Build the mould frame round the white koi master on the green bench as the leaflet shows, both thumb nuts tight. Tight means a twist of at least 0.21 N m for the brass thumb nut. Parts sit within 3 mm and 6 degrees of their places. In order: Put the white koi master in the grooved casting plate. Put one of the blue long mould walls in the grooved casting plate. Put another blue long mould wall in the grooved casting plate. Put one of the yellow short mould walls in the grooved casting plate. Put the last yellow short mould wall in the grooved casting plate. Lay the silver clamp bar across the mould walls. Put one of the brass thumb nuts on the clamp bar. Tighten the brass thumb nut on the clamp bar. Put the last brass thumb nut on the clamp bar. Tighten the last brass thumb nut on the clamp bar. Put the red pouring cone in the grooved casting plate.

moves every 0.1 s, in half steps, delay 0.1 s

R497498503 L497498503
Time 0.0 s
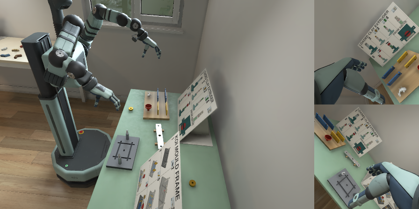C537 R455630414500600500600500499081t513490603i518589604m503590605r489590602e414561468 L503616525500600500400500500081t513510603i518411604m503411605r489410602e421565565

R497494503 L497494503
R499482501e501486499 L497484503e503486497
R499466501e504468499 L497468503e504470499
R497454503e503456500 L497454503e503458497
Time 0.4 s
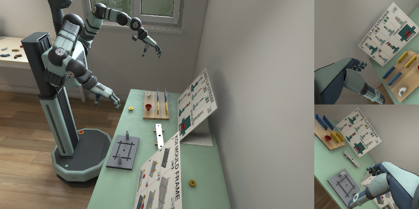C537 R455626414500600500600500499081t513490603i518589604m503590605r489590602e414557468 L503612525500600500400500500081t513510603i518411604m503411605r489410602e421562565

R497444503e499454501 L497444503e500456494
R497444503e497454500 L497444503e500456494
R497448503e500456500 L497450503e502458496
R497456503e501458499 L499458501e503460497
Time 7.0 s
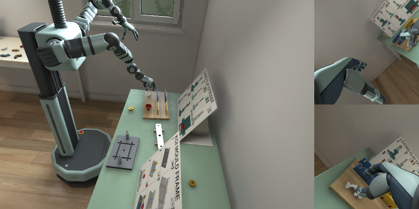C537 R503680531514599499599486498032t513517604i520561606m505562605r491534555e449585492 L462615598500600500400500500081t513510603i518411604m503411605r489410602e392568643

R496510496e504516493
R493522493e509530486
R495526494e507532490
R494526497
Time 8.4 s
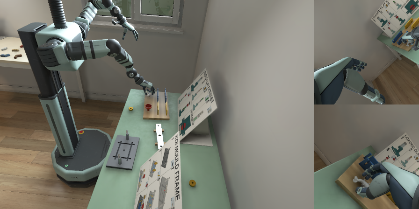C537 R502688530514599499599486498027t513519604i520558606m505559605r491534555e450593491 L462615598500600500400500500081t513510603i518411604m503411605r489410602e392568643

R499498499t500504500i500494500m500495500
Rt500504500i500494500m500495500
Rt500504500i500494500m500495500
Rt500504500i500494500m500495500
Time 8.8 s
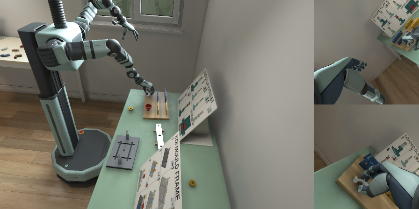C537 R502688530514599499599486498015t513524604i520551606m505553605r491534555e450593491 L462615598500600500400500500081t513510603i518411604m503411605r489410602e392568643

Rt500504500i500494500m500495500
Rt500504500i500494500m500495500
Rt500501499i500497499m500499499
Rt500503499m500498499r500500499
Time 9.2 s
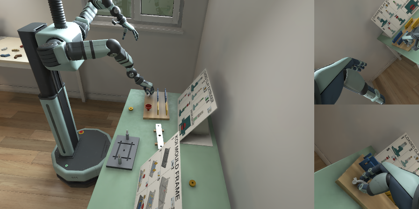C537 R502688530514599499599486498009t513526605i520545606m505550606r491534555e450593491 L462615598500600500400500500081t513510603i518411604m503411605r489410602e392568643

Rr500500498
Rt500504499
Rm500499499r500500498
hold
hold
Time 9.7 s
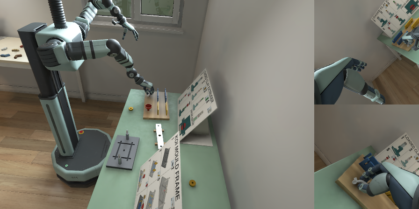C537 R502688530514599499599486498009t513526604i520546605m505550605r491534553e450593491 L462615598500600500400500500081t513510603i518411604m503411605r489410602e392568643

R499494499
R499490499
R499486499
R497486497
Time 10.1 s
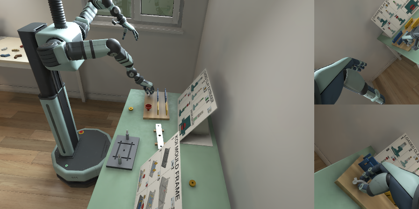C537 R502687531514599499599486498009t513527604i520546605m505550605r491534552e450592491 L462615598500600500400500500081t513510603i518411604m503411605r489410602e392568643

R497486497
R496486498
R499488499
hold
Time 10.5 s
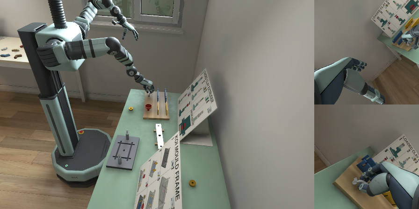C537 R502684530514599499599486498009t513527604i520546605m505550605r491534552e450590490 L462615598500600500400500500081t513510603i518411604m503411605r489410602e392568643

hold
hold
R498492486500498500500
R500482470500496503500
R503474453500496503500
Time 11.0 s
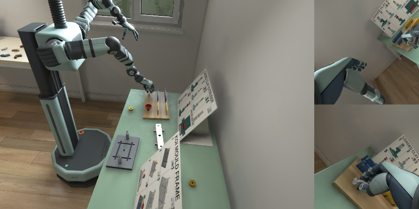C537 R502683529514599499599486499009t513527604i520546605m505550605r491534552e451588488 L462615598500600500400500500081t513510603i518411604m503411605r489410602e392568643

R503468442500494506500
R504462431500492506500
R507456420500492506500
R506452412500492508500
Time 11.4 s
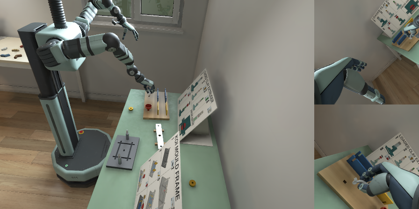C537 R503677516510599500599490504009t513527604i520546605m505550605r491534552e450578475 L462615598500600500400500500081t513510603i518411604m503411605r489410602e392568643

R506450410500490508500e485452410
R506452412500490508500e480460412
R506456415498490507500
R505464424498490507500
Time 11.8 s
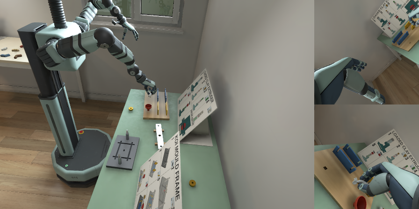C537 R504667498504600500599496510009t513527604i520546605m505550605r491534552e446568457 L462615598500600500400500500081t513510603i518411604m503411605r489410602e392568643

R505476432500492506500
R503502453501494504500
R499522476500494503500
R499522490
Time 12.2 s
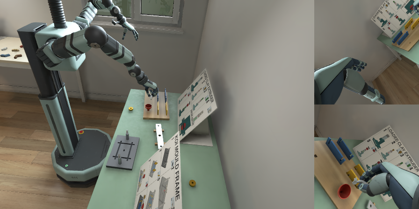C537 R505665487500600500599500516009t513527604i520546605m505550605r491534552e444567448 L462615598500600500400500500081t513510603i518411604m503411605r489410602e391568643

hold
hold
hold
hold
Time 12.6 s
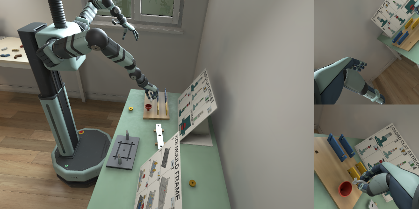C537 R505667486500600499599500517009t513527604i520546605m505550605r491534552e444568448 L462615598500600500400500500081t513510603i518411604m503411605r489410602e391568643

hold
B501502497
B504506488
B509513475
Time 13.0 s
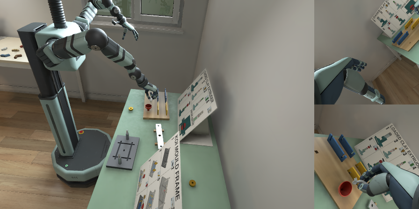C537 R505667486500600500599500516009t513527604i520546605m505550605r491534552e444568448 L463615597500600500400500501081t513510603i518411604m503411605r489410602e394568644

B513519461
B518526449
B522530439
B525534431
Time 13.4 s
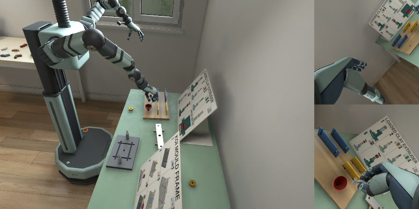C537 R505667477500600500600500504009t513527604i520546605m505550605r491534552e440568448 L477615593500600500401500513081t513510603i518411604m503411605r489410602e418568648

B527536426
B528539422
B528538422
B527537424
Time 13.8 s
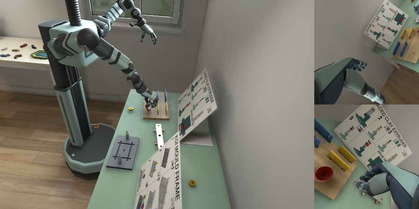C537 R504667462500600500598500483009t513527604i520546605m505550605r491534552e433568447 L502615582500600500406500534081t513510603i518411604m503411605r489410602e456568648

B526535428
B523532435
B520527444
B516522456
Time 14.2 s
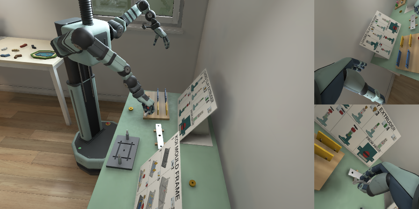C537 R500667449500600500593500463009t513527604i520546605m505550605r491534552e427568448 L522615566500600500415500552081t513510603i518411604m503411605r489410602e488568640

B511516469
B506509483
hold
hold
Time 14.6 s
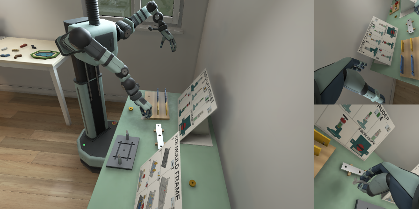C537 R498667443500600500590500456009t513527604i520546605m505550605r491534552e426568448 L529615559500600500419500559081t513510603i518411604m503411605r489410602e498568637

hold
hold
hold
hold
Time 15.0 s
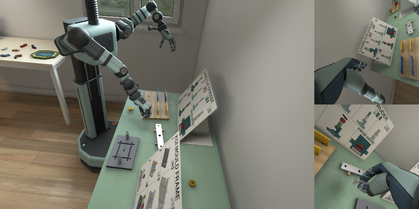C537 R498667443500600500590500456009t513527604i520546605m505550605r491534552e426568449 L528615559500600500419500559081t513510603i518411604m503411605r489410602e498568637

hold
Rm500497499r500501499
hold
hold
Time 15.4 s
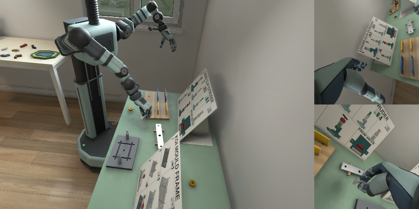C537 R498667444500600500590500456009t513527604i520546605m505550605r491534552e426568449 L529615559500600500419500559081t513510603i518411604m503411605r489410602e498568637

R489500485500498500500
R480502470500496500500
R469504452500496500500
R461506441500494500500
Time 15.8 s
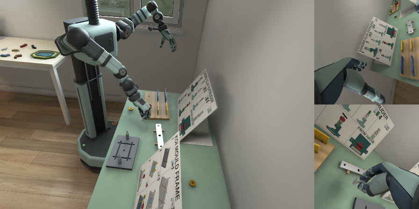C537 R495667440499600499591500458008t513527604i520545605m505550605r491535551e422569446 L529615559500600500419500559081t513510603i518411604m503411605r489410602e498568637

R452506428500492500500
R448506420500492500500
R445508415500490500500
R443512413500490497500
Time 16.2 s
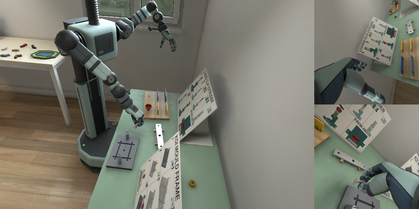C537 R486669425499600500593500462008t513527604i520545605m505550605r491535551e412571440 L529615559500600500419500559081t513510603i518411604m503411605r489410602e498568637

R445524417500490497500
R453540429497490497500
R468552451497490497500
R481556474496492496500e493554484
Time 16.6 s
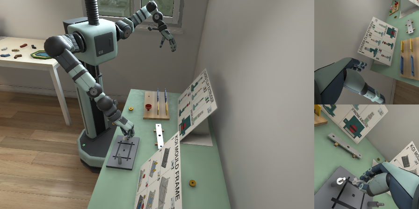C537 R476675409501600499595499470008t513527604i520545605m505550605r491535551e405579435 L528615559500600500419500559081t513510603i518411604m503411605r489410602e498568637

R492546491497494494500
R494536497
R497518503
R497506503499500499500
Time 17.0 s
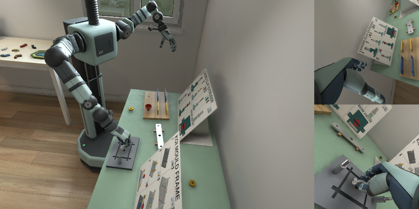C537 R474684406504600498596496474008t513527604i520545605m505550605r491535551e405586433 L528615559500600500419500559081t513510603i518411604m503411605r489410602e498568637

R500498503
hold
R499498501
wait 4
R500498503
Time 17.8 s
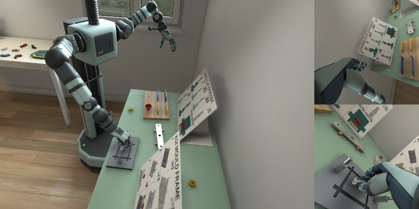C537 R474685406504600498596495474008t513527604i520545605m505550605r491535551e405586433 L528615559500600500419500559081t513510603i518411604m503411605r489410602e498568637

hold
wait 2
R500500503501498501500
R498500504503498506500
R500502506504498507500
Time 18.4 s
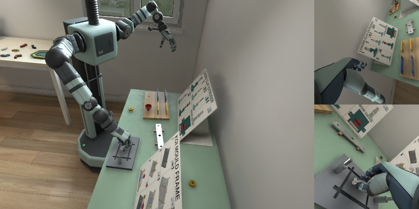C537 R475685407504600498597496474008t513527604i520545605m505550605r491535551e406586433 L528615559500600500419500559081t513510603i518411604m503411605r489410602e498568637

R501502504503498506500
hold
hold
hold
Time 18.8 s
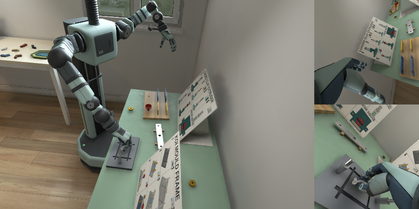C537 R475685407500600500597500475008t513527604i520545605m505550605r491535551e407586434 L529615559500600500419500559081t513510603i518411604m503411605r489410602e498568637

R496502501
R499504501
R499504501500500503500
R499502501
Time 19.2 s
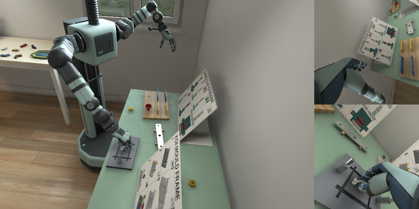C537 R475686407499600500597501475008t513527604i520545605m505550605r491535551e408586434 L528615559500600500419500559081t513510603i518411604m503411605r489410602e498568637

R497502500500500500500
R499502501
hold
R499500501
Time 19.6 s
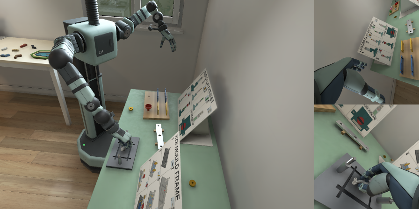C537 R475687407499600500597501475008t513527604i520545605m505550605r491535551e408587434 L528615559500600500419500559081t513510603i518411604m503411605r489410602e498568637

hold
hold
hold
R497502500
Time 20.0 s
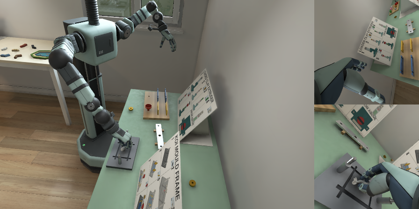C537 R475687407499600500597501475008t513527604i520545605m505550605r491535551e408587434 L529615559500600500419500559081t513510603i518411604m503411605r489410602e498568637

R499504499503500500500
R499504499
R499502501
hold
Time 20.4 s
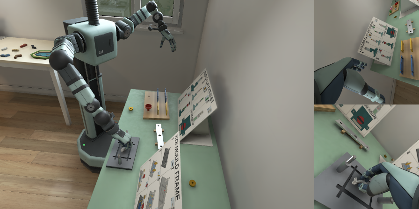C537 R475688407499600501597501475008t513527604i520545605m505550605r491535551e408588434 L529615559500600500419500559081t513510603i518411604m503411605r489410602e498568637

R499500501
hold
hold
hold
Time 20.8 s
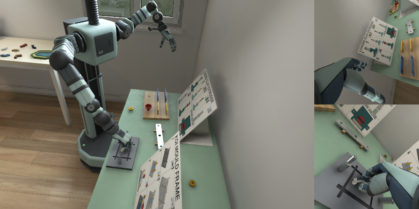C537 R475688407499600501597501475008t513527604i520545605m505550605r491535551e408588434 L528615559500600500419500559081t513510603i518411604m503411605r489410602e498568637

Rt500502500i499500500m500499500
Rt499500500i500499500m500499500
Rt500499500i500501500m500501500
hold
Rt500499500i500502500m500502500
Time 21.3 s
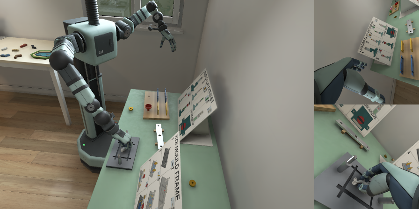C537 R475688407499600501597501475011t513525604i520546605m505551605r491535551e408588434 L528615559500600500419500559081t513510603i518411604m503411605r489410602e498568637

Rt500499500i500502500m500502500
Rt500495500i500506500m500505500
Rt500492500i500512500m500508500r500499502
Rt500490500i500514500m500510500r500499503
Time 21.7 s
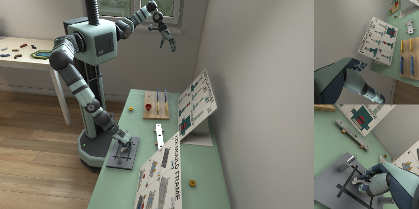C537 R475688407499600501597501475020t513521604i520552605m505556605r491535552e408588434 L528615559500600500419500559081t513510603i518411604m503411605r489410602e498568637

Rt500494500m500507500
Rt500498500r500500502
hold
hold
hold
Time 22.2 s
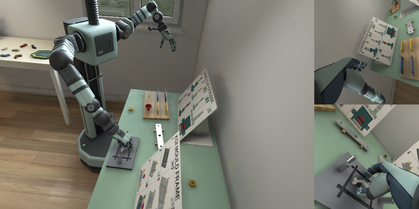C537 R475688407499600501597501475034t513516604i520562605m505563605r491534555e408588434 L528615559500600500419500559081t513510603i518411604m503411605r489410602e498568637

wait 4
R498498504
hold
R499494501
R499490501
R499486501
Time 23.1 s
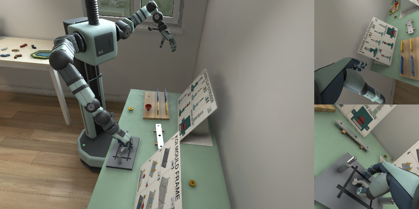C537 R475687407499600501597501475034t513516604i520562605m505563605r491534555e408587434 L529615559500600500419500559081t513510603i518411604m503411605r489410602e498568637

R499486501
R497482500
R497478500
R499480501
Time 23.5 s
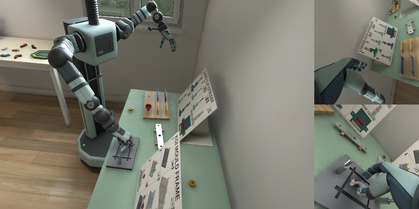C537 R475684407499600501597501475034t513516604i520562605m505563605r491534555e407585434 L529615559500600500419500559081t513510603i518411604m503411605r489410602e498568637

hold
hold
R499498501
hold
R499488501t500505500i500497500m500497500
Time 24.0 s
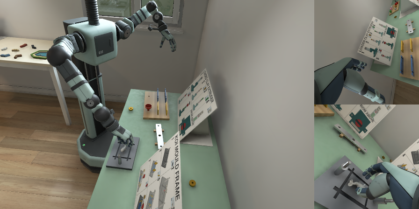C537 R475683407499600501597501475034t513516604i520562605m505563605r491534555e407584434 L529615559500600500419500559081t513510603i518411604m503411605r489410602e498568637

R497470503t500506500i500495500m500495500
R502452511499498499500m500495500
R509438527499496499500i500499500m500499500
R521442549499494499500t500504500i500499500m500499500r500500499
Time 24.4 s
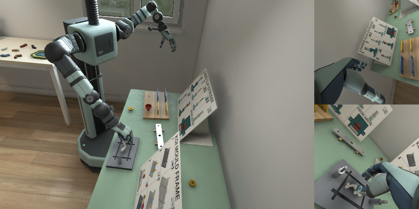C537 R476674410500600501597500476024t513522604i520558605m505558605r491534555e405577435 L528615559500600500419500559081t513510603i518411604m503411605r489410602e498568637

R533460576497494500500t500501500r500500501
R543480596500494500500t500502499i500498499m500498499r500500499
R546492605500494500500t500499500i500499500m500499500r500500501e542484521
R547496606500494500500e546490523
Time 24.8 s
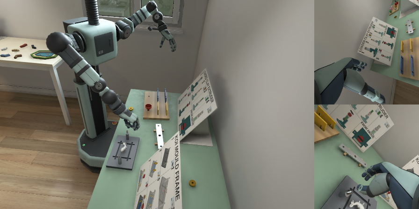C537 R484669427500600500598500480020t513524604i520557605m505557605r491534555e411570439 L529615559500600500419500559081t513510603i518411604m503411605r489410602e498568637

R546496605500494500500
R546496605500494500500
R546498605500494500500
R546498608501494499500
